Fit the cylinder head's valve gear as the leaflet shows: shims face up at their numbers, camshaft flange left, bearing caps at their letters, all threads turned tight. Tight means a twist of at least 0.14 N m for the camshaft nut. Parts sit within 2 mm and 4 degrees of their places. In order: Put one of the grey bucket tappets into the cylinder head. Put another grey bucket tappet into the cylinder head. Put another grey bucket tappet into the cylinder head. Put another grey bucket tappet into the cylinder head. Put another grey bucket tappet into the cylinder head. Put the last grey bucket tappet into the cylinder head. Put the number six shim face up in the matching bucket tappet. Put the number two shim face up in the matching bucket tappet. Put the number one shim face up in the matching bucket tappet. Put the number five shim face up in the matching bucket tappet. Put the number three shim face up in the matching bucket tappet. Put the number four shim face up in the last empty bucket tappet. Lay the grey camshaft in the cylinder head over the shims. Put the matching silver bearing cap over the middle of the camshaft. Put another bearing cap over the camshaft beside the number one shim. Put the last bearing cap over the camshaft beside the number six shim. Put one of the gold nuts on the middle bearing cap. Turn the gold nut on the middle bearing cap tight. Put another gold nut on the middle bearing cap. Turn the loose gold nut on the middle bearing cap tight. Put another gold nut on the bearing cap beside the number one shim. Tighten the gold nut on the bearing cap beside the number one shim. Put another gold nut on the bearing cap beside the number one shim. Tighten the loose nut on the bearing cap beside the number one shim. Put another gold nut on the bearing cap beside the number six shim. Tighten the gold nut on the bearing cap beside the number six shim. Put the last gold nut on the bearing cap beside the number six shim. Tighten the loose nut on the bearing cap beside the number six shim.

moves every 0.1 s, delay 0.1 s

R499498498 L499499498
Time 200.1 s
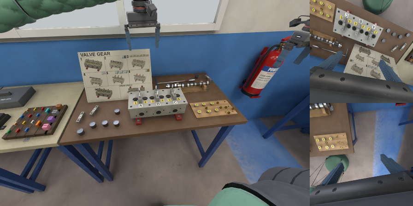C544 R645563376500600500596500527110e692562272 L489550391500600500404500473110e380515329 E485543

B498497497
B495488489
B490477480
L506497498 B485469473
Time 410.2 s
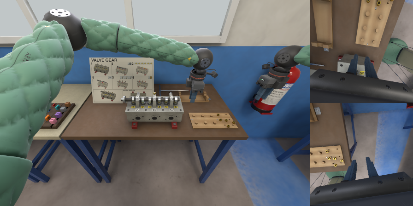C540 R641600379500600500599500515028e683507265 L553604377499600499498499400021e428519361 E500539

L549518489501484499500
L549519489500483499500
L549519489500483500500
L548519490501484500500
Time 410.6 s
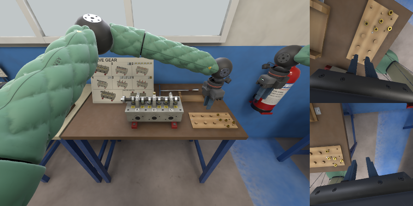C540 R641600379500600500599500515028e683506265 L574612373500600499522499403021e449522362 E500539

L547517490501485499500
L543517490501486499500
L529517493500490499500
L515516496500495500500
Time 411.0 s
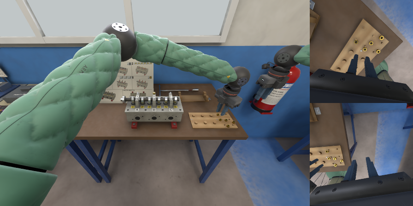C540 R640600379500600500599500515028e682506265 L593620370500600500542500409021e469527360 E500539

L503509499
L500503498501499499500
hold
L499499499500500500500
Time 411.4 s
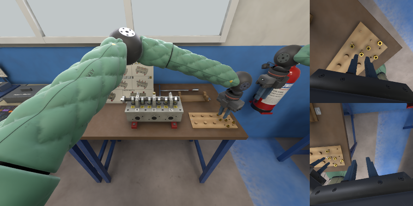C540 R640600379500600500599500515028e682506265 L595624369500600500545500411021e474530360 E500539

hold
hold
hold
hold
R499493499
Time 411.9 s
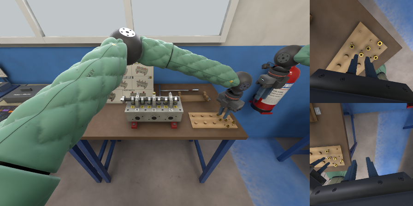C540 R640600379500600500599500515028e682506265 L595624369500600500545500411021e474530360 E500539

R499490499 L499498499500496500500e507501498
R499495498 L499498499500477500500e508497497
R499503498 L499498499501456500500
L499498499500444500500
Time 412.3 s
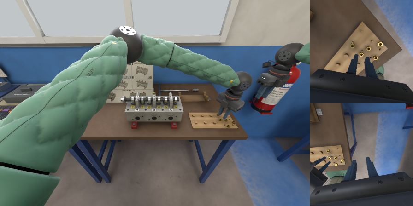C540 R640598379500600500599500515028e682506265 L595625369500600500556500417021e475528359 E500539

R500501499 L499498499500442500500
L499498499500441500500
L499498499501448500500
L499498499500472500500
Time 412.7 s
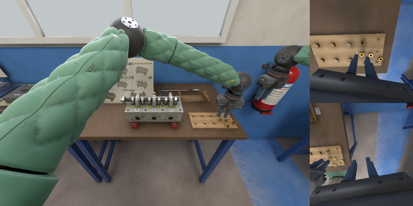C540 R640600379500600500599500515028e682506265 L595625369500600500599500485021e477522357 E500539

L499496499500499500500
L499497499500515500500
L499497499500518500500
L499497499500519500500
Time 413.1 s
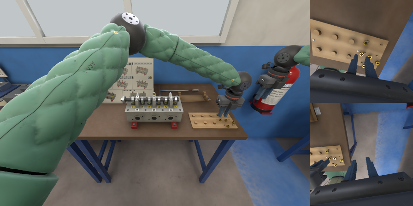C540 R640600379500600500599500515028e682506265 L595624369500600500600500500021e478521357 E500539

L499496499500519500500
L499496499500519499500
L499497499500519499500
L499497499500518500500
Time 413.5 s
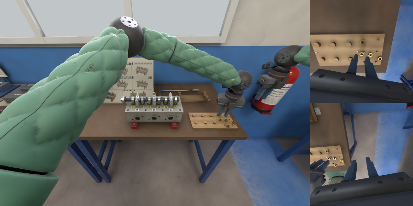C540 R640600379500600500599500515028e682506265 L595623369500600500596500472021e476523358 E500539

L499497499500519500500
L499496499501519500500
L499496499501518500500e504509501
L499496499500518500500e504509501
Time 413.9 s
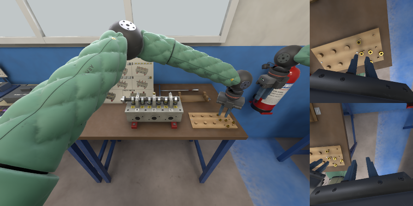C540 R640600379500600500599500515028e682506265 L595623369500600500585500447021e475525359 E500539

L499497499500519500500e504510501
L499497499500519500500
L499497499500519500500
L499497500500518500500
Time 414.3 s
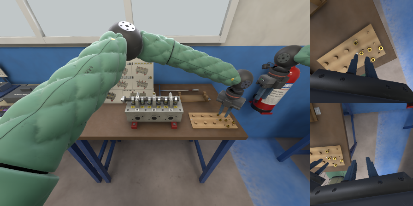C540 R640600379500600500599500515028e682506265 L595622369500600500568500427021e475526359 E500539

L499498499500517500500
L499503499500514500500
L499508499500510500500
L499507499
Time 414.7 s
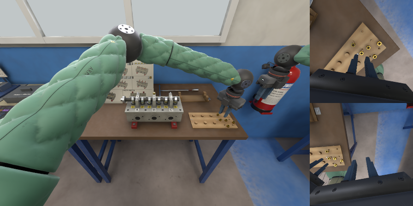C540 R640600379500600500599500515028e683506265 L595622370500600500548500412021e474529360 E500539

L499502499
hold
L499499499
hold
hold
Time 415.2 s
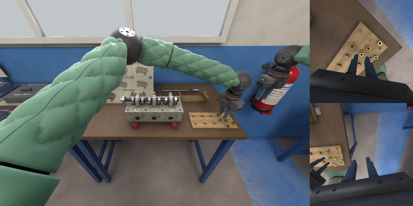C540 R640600379500600500599500515028e683506265 L595624370500600500544500410021e474530360 E500539

L499506499
L499514499500501499500
L499518499
L499515499
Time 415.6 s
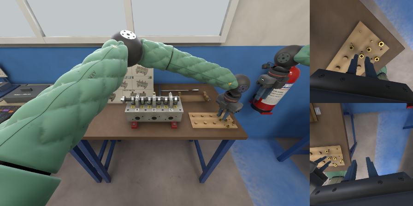C540 R640600379500600500599500515028e682506265 L595629370500600500544500410021e474532360 E500539

L499509499
hold
L499499499
L499498499500500500479
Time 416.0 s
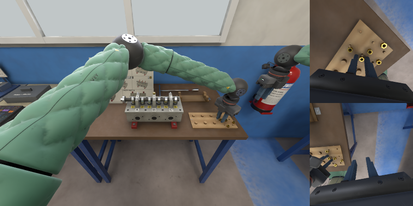C540 R640600379500600500599500515028e682506265 L595632369500600500544500410021e475535361 E500539

hold
hold
hold
hold
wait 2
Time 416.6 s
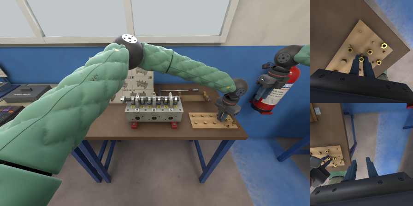C540 R640600379500600500599500515028e682506265 L595632370500600500544500410012e475535361 E500539

hold
R499494499 L497490499500499500500
R499491499 L492481499500497500500
R498495498 L479475500501492500500
R498502498 L466474501500486500500
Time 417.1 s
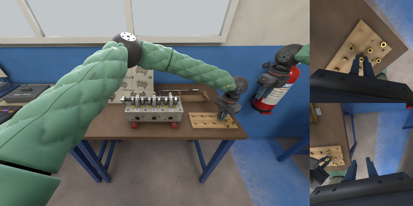C540 R640599379500600500599500515028e682506265 L594629369500600500545500411012e473533361 E500539

L458474502500483500500e467478502
R499501499 L455475502499482500500
L454475501500482501500
L455474501500481501500
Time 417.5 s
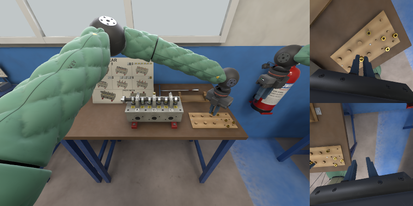C540 R640600379500600500599500515028e683506265 L578619370501600500564500423012e458522361 E500539

L455474502499481500500
L455474502499481500500
L454474502500482500500
L454474502500482501500
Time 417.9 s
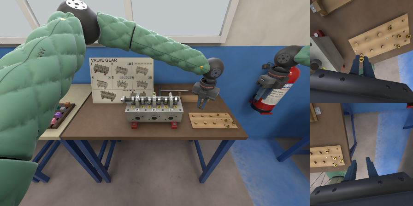C540 R641600379500600500599500515028e683507265 L560609371501600500582500443012e440512359 E500539

L454474502499482500500e463482490
R500498499 L454475502500481500500
L454477501500481500500
L454480501500481501500
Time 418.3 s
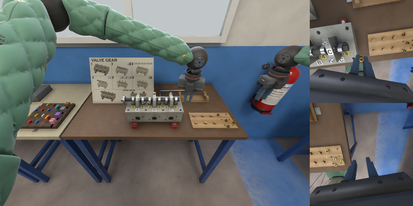C540 R641600379500600500599500515028e683507265 L541599373501600500595499467012e422502354 E500539

L455484502499482501500
L455487502499482500500
L454490502500481500500e466493486
L453492502500481501500e467493485
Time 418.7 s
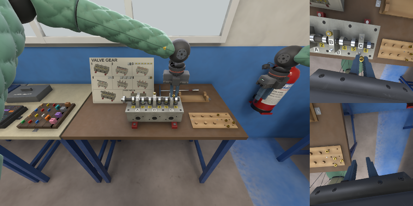C540 R641600379500600500599500515028e683507265 L523592373500600500600500494012e405497348 E500539

L456493501500482501500e470494485
L462496501500485500500
L473502501500489500500
L484509501500494500500
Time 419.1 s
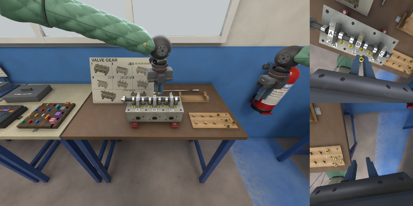C540 R641600379500600500599500515028e684507265 L505590374500600500598500519012e390493340 E500539

L494508500
L498503499
hold
hold
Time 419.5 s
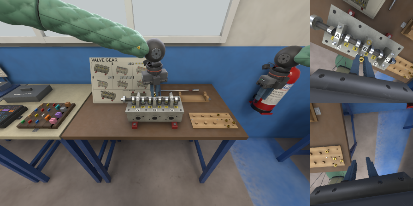C540 R641600379500600500599500515028e684507265 L501593375500600500597500525012e387494339 E500539

hold
hold
hold
hold
hold
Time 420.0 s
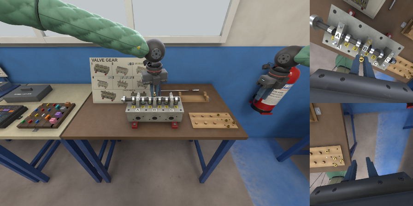C540 R641600379500600500599500515028e684507265 L501593375500600500597500524012e387494339 E500539

hold
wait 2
L499504499
L499509498
L499510498
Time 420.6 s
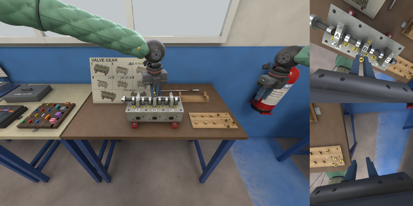C540 R641600379500600500599500515028e684507265 L501594375500600500597500524012e387495339 E500539

L499508499
L499504499
L499501499500503500500
L499500499500522500500
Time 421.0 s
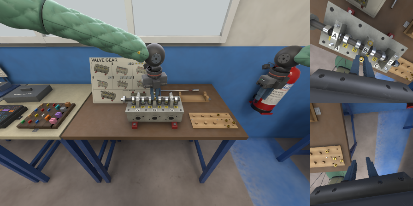C540 R641600379500600500599500515028e684507265 L501597375500600500597500524012e387496340 E500539

L499500499500542500500e499518509
L499500499500552500500
L499500499500555500500
R500498498 L499500499500556500500e497522509
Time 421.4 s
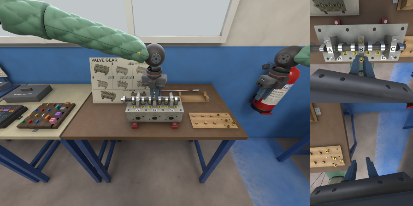C540 R641600379500600500599500515028e684507265 L501597375500600500594500466012e385501342 E500539

L499500499500556500500
L499500499500555500500
L499500499500556500500e498521508
L499500499500557499500
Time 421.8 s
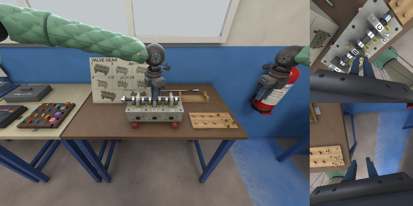C540 R642600379500600500599500515028e684507265 L501597375500600500542500409012e383509344 E500539

L499500499500557499500e499518507
L499500499500555500500
L499500499500556500500
L499500499500555500500e500518506
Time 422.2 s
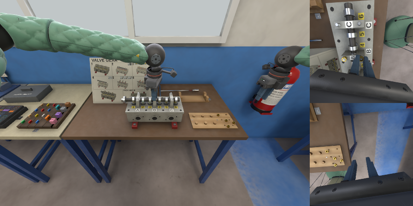C540 R642601379500600500599500515028e684507265 L501598375500600500464500407012e381515346 E500539

L499500499500556500500
L499500499500556500500e502516506
L499500499500556500500
L499500499500556500500e501514505
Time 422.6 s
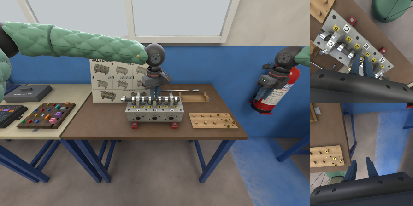C540 R642600379500600500599500515028e684507265 L501597375500600500408500461012e379521347 E500539

L499500499500555500500
L499500499500555500500e502514505
L499500499500555500500
L499500499500555500500e503514505
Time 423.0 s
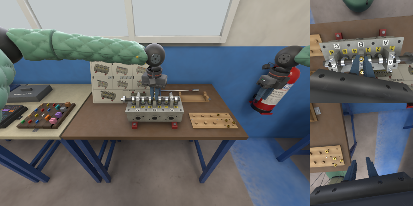C540 R642600379500600500599500515028e684507265 L501597375500600500408500539012e378526348 E500539

R499498499 L499500499500552500500
L499500499500533500500
L499500499500512500500
hold
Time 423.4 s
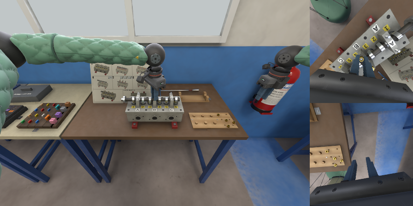C540 R642600379500600500599500515028e684507265 L501597375500600500445500584012e378530348 E500539

L499500499500500500500
hold
L499500499500500500510
L499500499500500500509
hold
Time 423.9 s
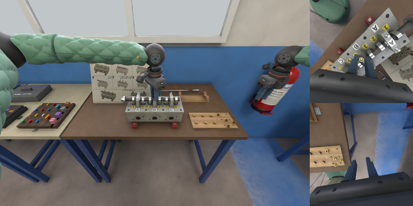C540 R642600379500600500599500515028e684507265 L501598375500600500446500584022e378530349 E500539

hold
L499498499500496500500
L499498499500477500500e506496502
L499498499500457500500
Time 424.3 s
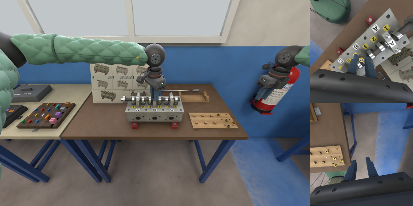C540 R642600379500600500599500515028e684507265 L501598375500600500442500581021e378530349 E500539

L499498499500446500500e504490500
L499499498500445500500
L499498499500444500500
L499499499500445500500e506492501
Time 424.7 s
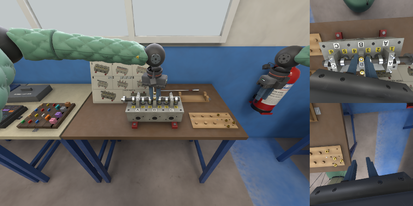C540 R642600379500600500599500515028e684507265 L501597375500600500402500518021e379525348 E500539

L499499499500445500500
L499498499500444500500e506490500
L499498499500445500500
L499498499500445500500e506490500
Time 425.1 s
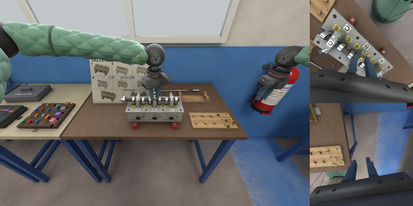C540 R642600379500600500599500515028e684507265 L501598375500600500419500441021e380521347 E500539

L499498498501445500500
L499499498501445500500e507489500
L499499499500444500500
L499498500500443500500e508487499
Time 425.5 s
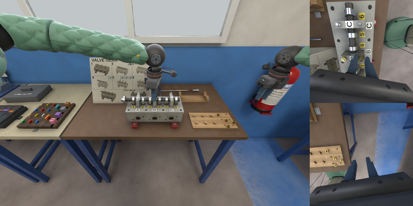C540 R642600379500600500599500515028e684507265 L501598375500600500486500401021e381515346 E500539

L499498499500445500500
L499498498500444500500e509486499
L499499498500444500500
L499498499500445500500e510485499
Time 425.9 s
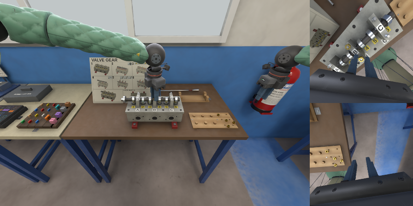C540 R642600379500600500599500515028e684507265 L501598375500600500561500421021e383509344 E500539

L499499499500444500500
L499498500501443500500
L499499499500443500500e512484497
L499498499500444500500
